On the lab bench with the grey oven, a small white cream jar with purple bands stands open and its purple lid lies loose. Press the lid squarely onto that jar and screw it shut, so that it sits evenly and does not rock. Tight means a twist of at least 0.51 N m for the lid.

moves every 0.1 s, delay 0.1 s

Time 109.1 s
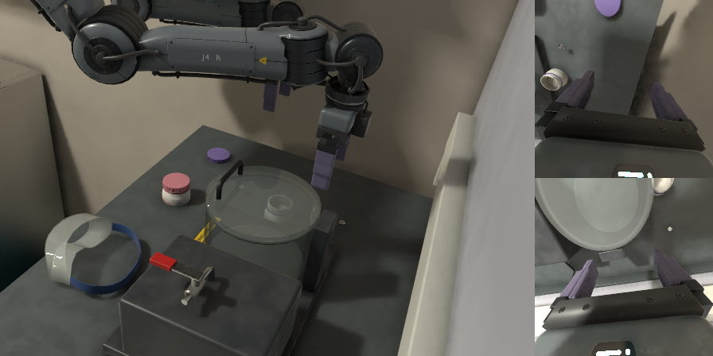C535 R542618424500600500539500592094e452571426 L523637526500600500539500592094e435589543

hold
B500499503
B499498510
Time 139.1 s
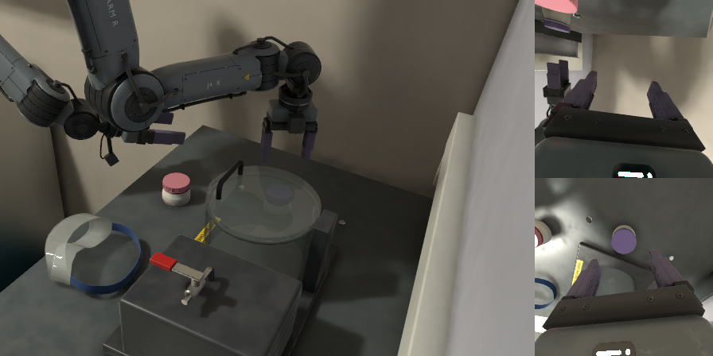C535 R528644473500600500598500521081e457589420 L466647500588524541457500590084e350582493

hold
hold
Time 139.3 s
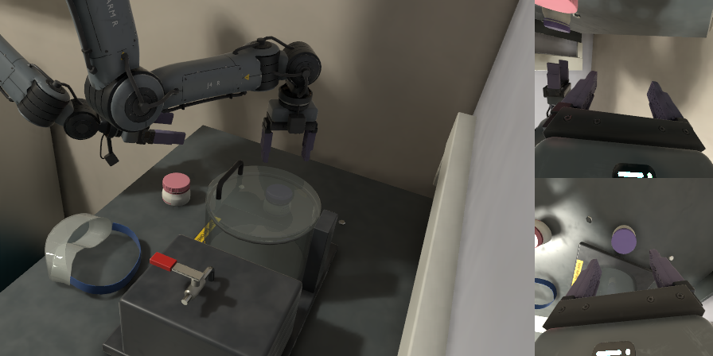C535 R528644473500600500598500521081e457589420 L466647500588524541457500590084e350582493

hold
hold
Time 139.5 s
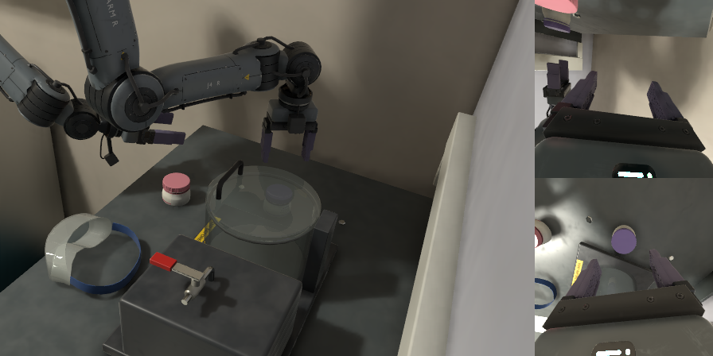C535 R528644473500600500598500521081e457589420 L466647500588524541457500590084e350582493

hold
hold
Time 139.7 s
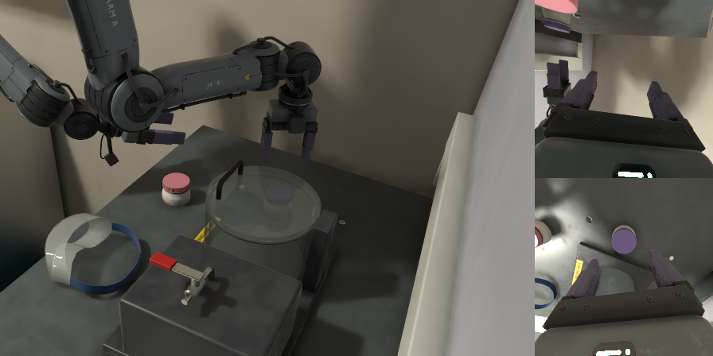C535 R528644473500600500598500521081e457589420 L466647500588524541457500590084e350582493

done
